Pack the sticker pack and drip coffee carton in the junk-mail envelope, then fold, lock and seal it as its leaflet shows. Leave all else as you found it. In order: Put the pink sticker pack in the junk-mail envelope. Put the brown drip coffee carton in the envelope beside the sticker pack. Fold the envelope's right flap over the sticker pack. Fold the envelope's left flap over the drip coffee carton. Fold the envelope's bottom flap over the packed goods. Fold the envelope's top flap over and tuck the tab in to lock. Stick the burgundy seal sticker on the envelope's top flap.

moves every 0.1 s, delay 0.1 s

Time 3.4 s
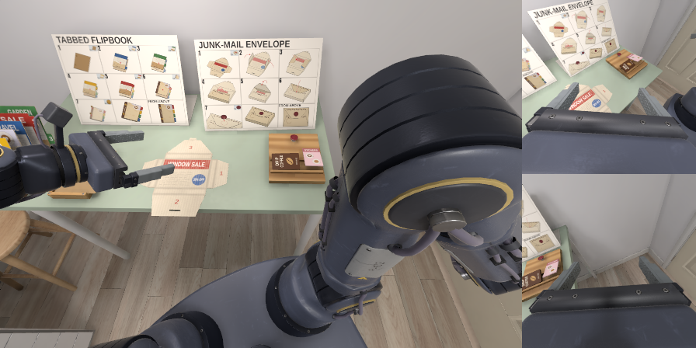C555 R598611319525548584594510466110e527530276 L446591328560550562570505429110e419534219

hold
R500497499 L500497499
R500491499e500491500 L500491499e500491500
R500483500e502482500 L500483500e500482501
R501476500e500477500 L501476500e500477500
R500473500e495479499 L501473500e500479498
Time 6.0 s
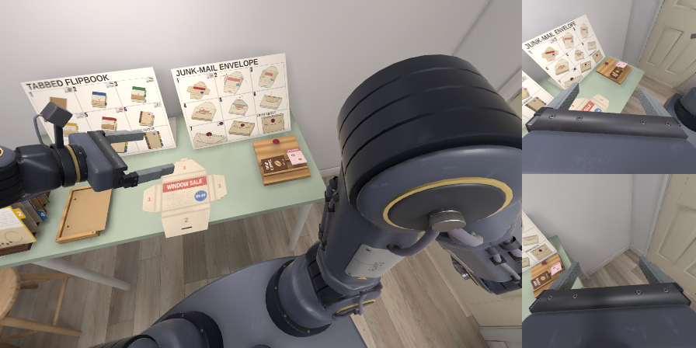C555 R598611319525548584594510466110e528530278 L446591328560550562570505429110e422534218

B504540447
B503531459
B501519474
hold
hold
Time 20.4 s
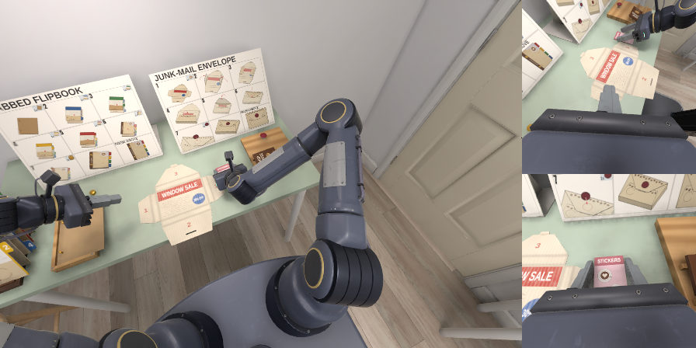C555 R465674376462557573589500547057e549597355 L399644328556564552568500427000e393550249

R501500499500500500493
R501500499500500500504
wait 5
R500488499501500501500
R499478498503500502500
R496475496508501504500
R492479494513501506500
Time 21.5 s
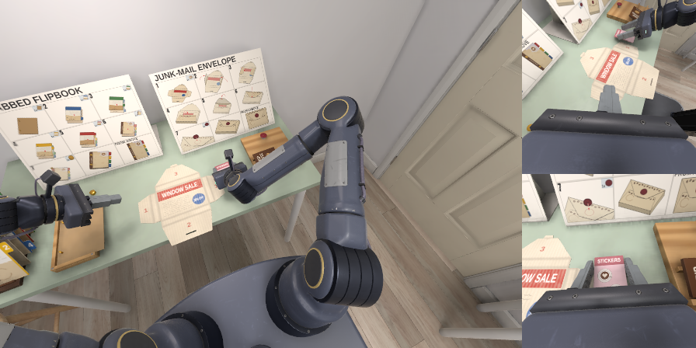C555 R465670375461555574589500547057e549594354 L399644328556564552568499427000e392550249

R488485491515501508500
R484489487516501509500
R479494484517501509500
R474497482516501508500
R468498478513502506500
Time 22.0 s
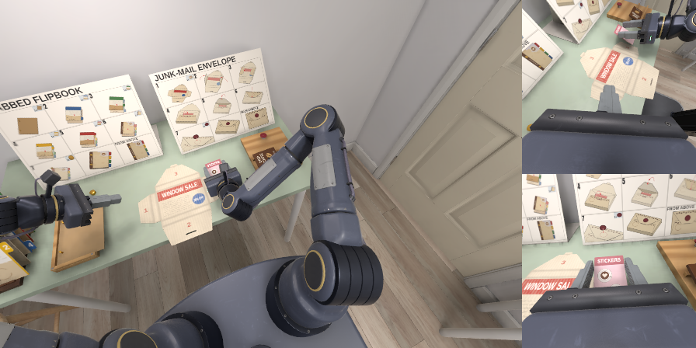C555 R457662370457528586589500545057e538604356 L399644328556564552568500427000e392550249

R463498475509502504500
R461499474501502501500
R462499476493502497493
R472499483490501495500
R488499492
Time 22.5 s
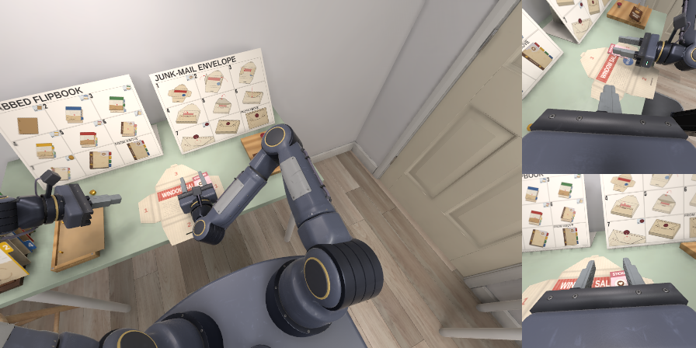C555 R438662358459519589591500542051e514616353 L399644328556564552568500427000e393550249

hold
hold
R501499499500500500493
hold
R501499500500500500493
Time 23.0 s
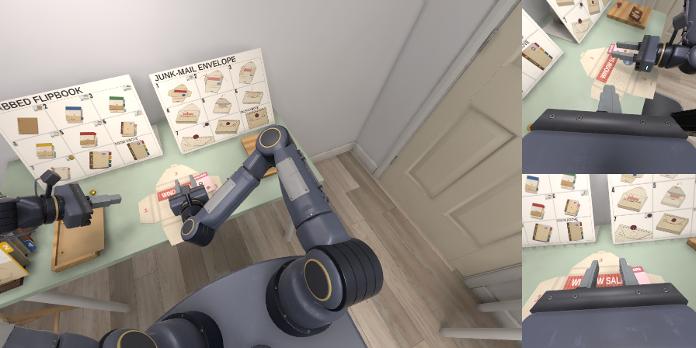C555 R435662356460525588591500542038e511616352 L399644328556564552568499427000e393550249

R501500500
R501500500500500500493
hold
R501499499500500500493
hold
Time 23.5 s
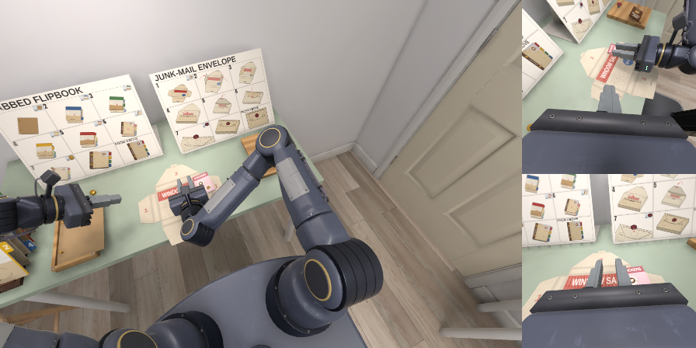C555 R434662356460525588591500542023e511616352 L399644328556564552568499427000e393550249

R501499499500500500494
R501499500
R501499500500500501497
hold
R501499499500500500497
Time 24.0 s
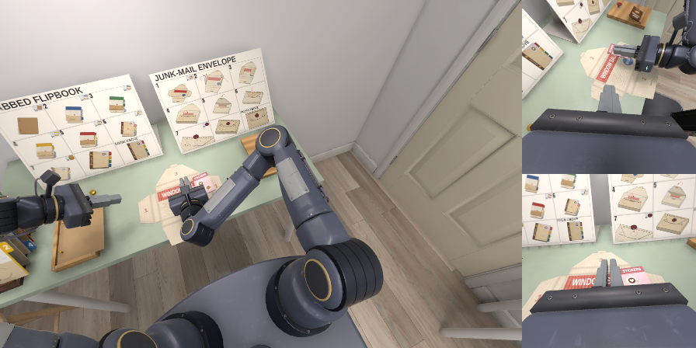C555 R434662356460525588591500542003e511616352 L399644328556564552568499427000e393550249

R506500499498500498540
R515500499492498496540
R524501499488497495540
R528501498486496494540
R528502498485496492540
